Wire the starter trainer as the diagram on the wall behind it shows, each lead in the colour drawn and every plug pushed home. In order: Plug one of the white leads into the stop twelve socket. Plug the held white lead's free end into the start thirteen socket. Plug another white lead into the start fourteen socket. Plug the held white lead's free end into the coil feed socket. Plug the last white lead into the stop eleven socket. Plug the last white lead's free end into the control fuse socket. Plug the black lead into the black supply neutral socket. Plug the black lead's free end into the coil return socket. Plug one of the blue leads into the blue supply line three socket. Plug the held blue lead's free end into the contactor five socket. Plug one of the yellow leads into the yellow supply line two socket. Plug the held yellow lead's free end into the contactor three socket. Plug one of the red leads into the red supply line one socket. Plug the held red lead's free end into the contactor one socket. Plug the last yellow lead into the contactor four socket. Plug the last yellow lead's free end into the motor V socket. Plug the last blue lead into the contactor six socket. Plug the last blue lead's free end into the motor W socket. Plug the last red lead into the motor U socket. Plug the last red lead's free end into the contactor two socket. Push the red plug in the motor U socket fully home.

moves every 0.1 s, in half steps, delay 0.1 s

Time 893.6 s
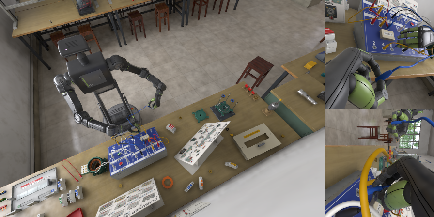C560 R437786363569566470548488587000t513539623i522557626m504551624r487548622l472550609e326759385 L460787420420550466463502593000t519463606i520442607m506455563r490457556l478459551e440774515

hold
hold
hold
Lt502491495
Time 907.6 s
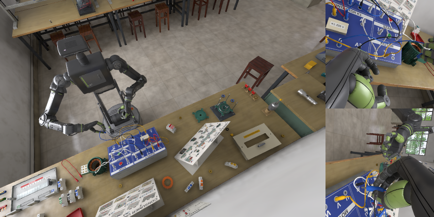C560 R376764350569565468541502591002t515540624i521559625m504555625r487551622l472554609e271748375 L404769391427557461445487583012t518472606i517434608m507457574r490460566l479461560e441778496

R526586445484484497500t501519493i499487496e550524496 L550518519505536479500
R527582458487488499500 L548518518493540488500
R521570466489492500500 L542518516483544496500
R513550478494496500500 L532512511484534502500
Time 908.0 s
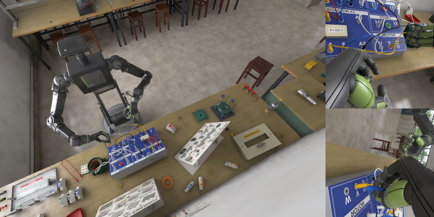C560 R381782340573561470532509594002t515540624i521559626m504555625r487551622l472554609e282753375 L414774396425564481471494596012t518472606i517434608m507457574r490460566l479461560e452767500

R505522492t503521491i499488495m500493497r500499500l500499500 L515504507
L501500504498504501500
hold
hold
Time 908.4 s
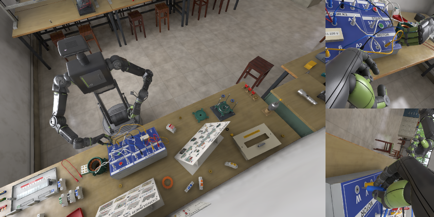C560 R382785339573561469531510594002t515541624i520560626m503555626r487550622l472553609e283754375 L416775397423562485478497598012t518472606i517434608m507457574r490460566l479461560e453766501

hold
R500498500
R499496498
R497496499
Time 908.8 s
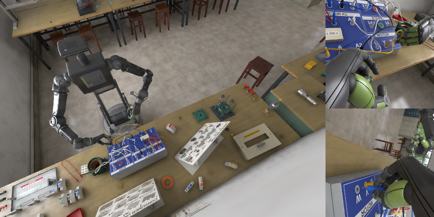C560 R382785339573561469531510594002t515541624i520560626m503555626r487550622l472553609e284754375 L416775396423562485478497598012t518472606i517434608m507457574r490460566l479461560e453767501

hold
R498498501
hold
hold
R500502504491502499500
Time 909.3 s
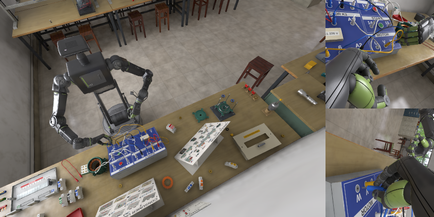C560 R382785339573561469531510594002t515541624i520560626m503555626r487550622l472553609e284754375 L416775396423562485478497598012t518472606i517434608m507457574r490460566l479461560e453767501

R500504506482504498500
R498506507478504500500
R498506507481504501500
R498504507487502501500
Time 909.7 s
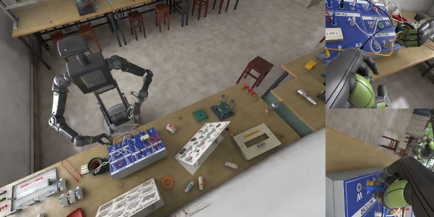C560 R383786339572555459534523591002t515541624i520560626m503555626r487550622l472553609e280755377 L416775397423562485478497598012t518472606i517434608m507457574r490460566l479461560e453767501

R499500503
hold
hold
hold
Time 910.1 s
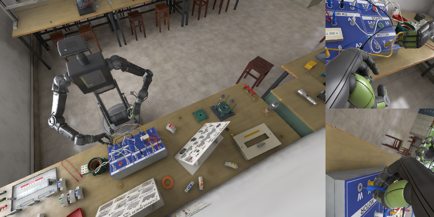C560 R383786339572555458534525591002t515541624i520560626m503555626r487550622l472553609e279755377 L416775396423562485478497598012t518472606i517434608m507457574r490460566l479461560e453767501

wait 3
R498502501
R499506498503500501500
R501506497
R501504497
hold
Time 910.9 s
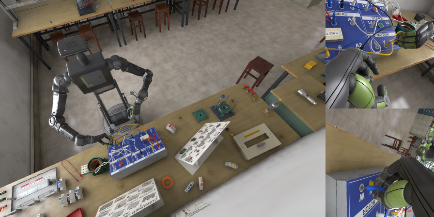C560 R383788339572556459534524591002t515541624i520560626m503555626r487550622l472553609e281756377 L416775396423562485478497598012t518472606i517434608m507457574r490460566l479461560e453767501

hold
hold
hold
R499506498499500498500
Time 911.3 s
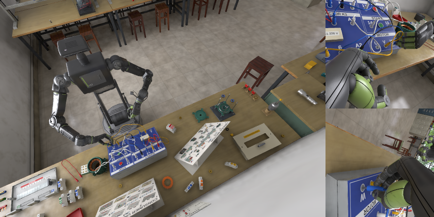C560 R383788339572556459534524591002t515541624i520560626m503555626r487550622l472553609e281756377 L416775396423562485478497598012t518472606i517434608m507457574r490460566l479461560e453767501

R500514494
R499518492 L498500501
R500522489
R500520489500500500500
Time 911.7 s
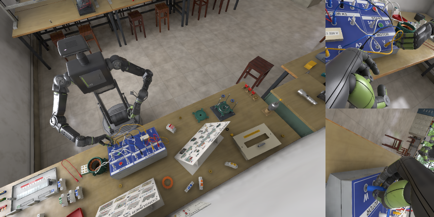C560 R383790338573554459534524591002t514541624i520560626m503555626r487550622l472553609e282757377 L416775397423562485478497598012t518472606i517434608m507457574r490460566l479461560e453767501

R498522488
R498522490
R500516489
R499516487
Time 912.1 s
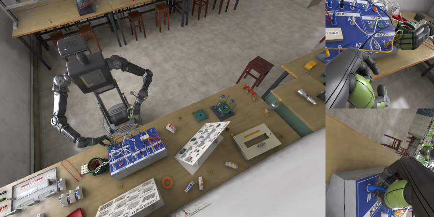C560 R383792337574554459534523591001t514542623i520561626m503556626r487550622l472553609e283757377 L415775397423562485478498598012t518472606i517434608m507457574r490460566l479461560e453767501

R501516485
R500520489
R500524494
R499524492
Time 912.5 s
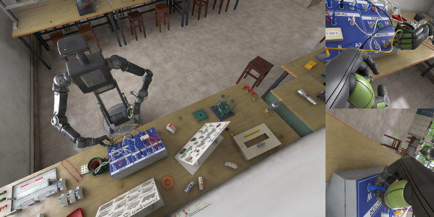C560 R384792337574553459534523591001t513542623i520561626m503556626r487550622l472553609e283758378 L415775397423562484478498598012t518472606i517434608m507457574r490460566l479461560e453767501

R499520492
R499508498
R500496504
R500496504
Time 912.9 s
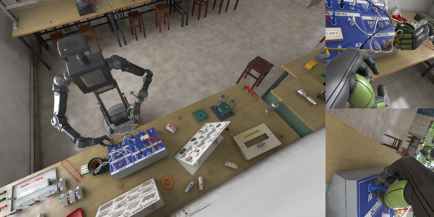C560 R383792337573554459534524591002t513543623i520561626m503557627r487550622l472553609e283758377 L416775396423562485478497598012t518472606i517434608m507457574r490460566l479461560e453767501

hold
hold
hold
Rt503515494i500487496m501492496r500502500l500501501
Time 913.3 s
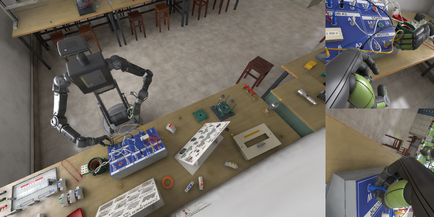C560 R383792337573555459534524591002t514542623i521561626m503557627r487550622l472553609e282757377 L416775396423562485478497598012t518472606i517434608m507457574r490460566l479461560e453767501

Rt502503498i500495498m501499498r500508500l499507501
Rt501489501i500503500m500508500r501510500l500513500
R499498503t501485502i500506500m500509500r500513500l501510500
Rt501485501i500506500m501510499l500508500
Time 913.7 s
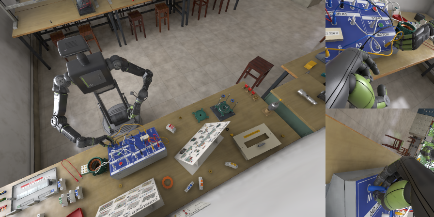C560 R384792337573555459534524591014t515534624i521563625m503563626r488560622l472564609e282757378 L416775396423562485478497598012t518472606i517434608m507457574r490460566l479461560e453767501

Rt500492501m501505499r500507500l500506500
Ri500501500m501501499
hold
R488496509t500501500e487494499 L496482501496504491500
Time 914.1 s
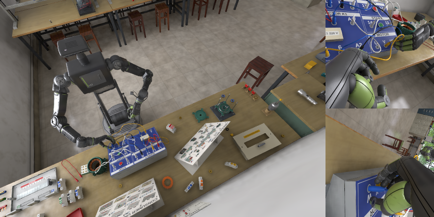C560 R383792337573555459534524591026t515526625i521567626m504567625r488567622l472569609e282757378 L416775396423562485478497598012t518472606i517434608m507457574r490460566l479461560e453767501

R472494521 L494456502491514476500
R460490535 L490438502487520464500
R462490546 L490434502484520459500
R466486556 L488436502483520460500
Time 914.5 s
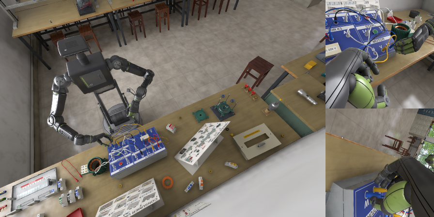C560 R377790344573555458534524591025t515527625i521567626m504567625r488567622l472570609e273757380 L415765396438577487491509599012t518472606i517434608m507457574r490460566l479461560e458761495

R468480561 L487438501481520462500
R459470561 L485442501480520465500
R445460557 L484444502478520465500
R429450544 L482446505476520466500
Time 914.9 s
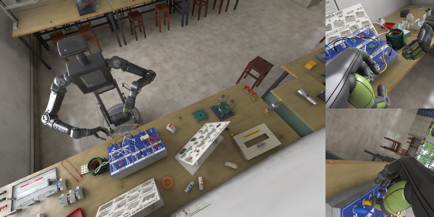C560 R368784356573554458534524591025t515527625i521567626m504567625r488567622l472570609e259754384 L413753396459590483510523597012t518472606i517434608m507457574r490460566l479461560e462755487

R419444524 L481446507476522466500
R433454508e441454518 L485458506481518473500
R467476502 L491480504
L498496501497502499500
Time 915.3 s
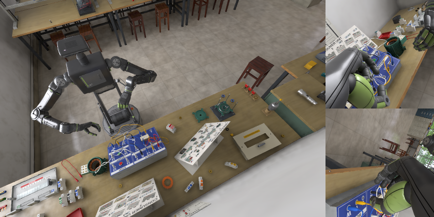C560 R354776359573554458534524591025t515527625i521567626m504567625r488567622l472570609e247746388 L411744397474593475526532591012t518472606i517434608m507457574r490460566l479461560e464752482

hold
hold
R499498503
hold
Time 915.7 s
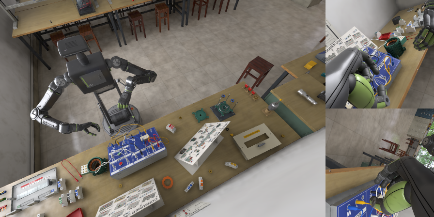C560 R355776359573555458534524591025t515527625i521567626m504567625r488567622l472570609e247746388 L411745396473593475526532591012t518472606i517434608m507457574r490460566l479461560e464752483

R497500503 L500496504
hold
R499498503 L500498504
hold
hold
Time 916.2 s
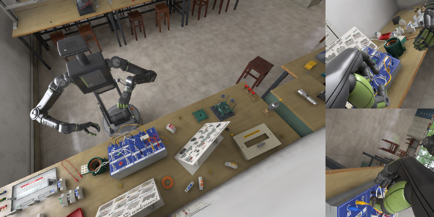C560 R355776359573554458534524591025t515527625i521567626m504567625r488567622l472570609e247746388 L411744397473593475526532591012t518472606i517434608m507457574r490460566l479461560e464752483

hold
Rt500496500i499506501m500497498r500499499
Rt500484502i498518502m501484486r500488493l501495499
Rt500471501i496529501m501479469r501477476l505478488
Rt500468498i495531497m502482459r502474457l508469468
Rt500476496i496521496m501493466r501487457l506476458
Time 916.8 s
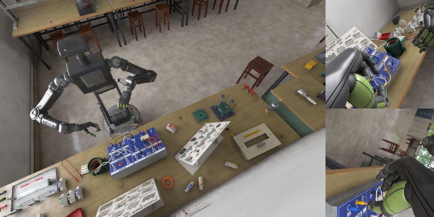C560 R355776359573555458534524591048t515506627i518591628m505547602r489548605l476554603e247746388 L411744397473593475526532591012t518472606i517434608m507457574r490460566l479461560e464752483

Rr501496474l502492467
Rm500499494r501500491l500501484
Rm500500497r500500498l500501495
Rr500500498l500500498
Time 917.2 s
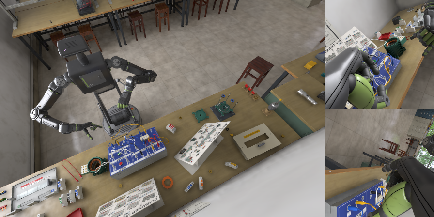C560 R355776359573555458534524591071t515488623i515606624m506543576r490539570l479539563e247746388 L411744397473593475526532591012t518472606i517434608m507457574r490460566l479461560e464752483

Rr500500498l500500498 Li500500501
Rr500500498l500500498 Lt500503505i499496507m499500506r500500501
Rr500500498l500500498 Lt500515515i500483516m499495524r500501515l501502506
Rl500500498 Lt499529518i502469516m498472544r498490540l501498528
Lt498533512i504468508m497449544r496455553l497473546
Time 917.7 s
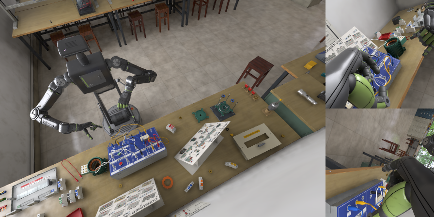C560 R355776359573555458534524591072t515488623i515606624m506544574r490539567l479539561e247746388 L411744397473593475526532591027t518480617i516422621m507455590r490462576l479463564e464752483

Rr500501499 Lt498526503i504482501m497450527r496440539l491439537
Li503492498m501468507r499449515l491441516
Lm501482499r501471499l497463496
Lt499502499m501490499r501487498l501487494
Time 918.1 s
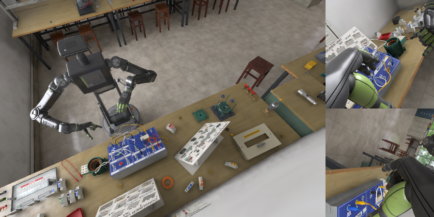C560 R355776359573555458534524591072t515488623i515606624m506544574r490540566l479539560e247746388 L411744397473593475526532591096t516511623i521396625m503402626r487403623l471405607e464752483

Li500499500l501493496
hold
hold
hold
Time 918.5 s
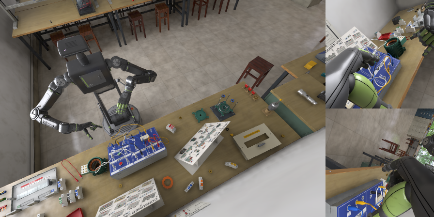C560 R355776359573555458534524591072t515488623i515606624m506544574r490540566l479539560e247746388 L411744397473593475526532591096t515512623i521394624m504394625r487394622l473399604e464752483

R487498494504522500500t501512502i500488502 L492490495492504486500t500487502i500506502m500507500r500507500l500507503
R478498487511546500500t501516500i500482499 L484480487483508472500t500482502i500512501m500512500r500512500l500511505
R473496485513554501500t500516497i500484496 L480474482480510469500t500484501i500512501m500511500r500511500l500511504
R473496485513554501500t500511492i500487487 L481476484480510469500t500488500i500510499m500512500r500511500l500513502
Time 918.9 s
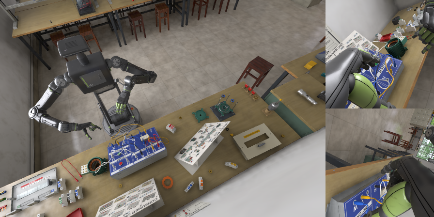C560 R351776357562557446553520583051t515501624i515590624m506544574r490540566l479539560e242742391 L409742394484594469534535587080t515499625i521404626m504403625r487403622l473408608e464750477

R473496485514554503500t501512484i501489485 L483478483479512472500t500488500i500509500m500512500r500511500l500511500
R475496484514552503500t501511486i501490488 L483478483477516472500t500486500i500511500m500512500r500511500
R476494481517552504500t500512490i501490494 L485478484477518474500t500488500i500512500m500512500r500511500l499508499
R475494479519552504500t500511497i501492499 L485478484478520476500t500490500i500511500m500512500r500512500l499510500
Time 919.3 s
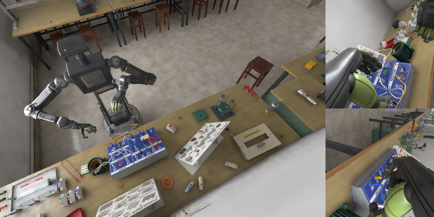C560 R344776352536565433580515558029t517516608i516576608m506544574r490540566l479539560e239739393 L406737390500589455550539577052t515483625i521417626m504417626r487416622l473421609e463748470

R474494478519552506500t500504499i501496499m500500499r500500499 L487478482480522480500t500492500i500512500m500512500r500512500l500505500
R473496478521552505500t500501500i500497500m500499500r500500499 L487478482482524481500t500498500i500511500m500507500r500511500l500504500
R471494475525552503500t500500499r500500499 L487480483485528482500t500497500i500506500m500506500r500506500
R470496473527550503500r500500501 L490478485485530482500t500498499i500502499m500502499r500504500l500502500
